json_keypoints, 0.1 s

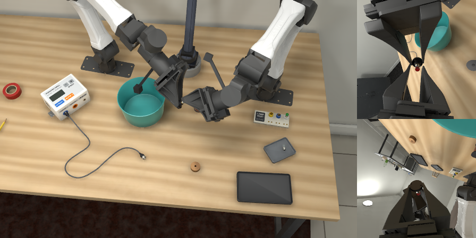R 272 24 172, 46 78 -43, -81 17 -57, 29. L 268 55 192, 22 -79 -57, -53 39 -75, 28. Camera 926 191 1188, -50 -13 -86, -22 98 -1
{"right": {"points": [216.5, -69.4, 224.0, 291.6, 19.5, 186.2, 252.5, 27.6, 158.7]}, "left": {"points": [241.9, 150.0, 259.8, 255.1, 64.1, 173.7, 280.4, 45.4, 209.4]}}

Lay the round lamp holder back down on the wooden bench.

{"right": {"points": [222.9, -71.4, 225.8, 290.4, 19.7, 180.8, 253.7, 25.1, 157.9]}, "left": {"points": [243.1, 150.5, 259.3, 264.9, 68.1, 171.5, 274.0, 42.6, 210.5]}}
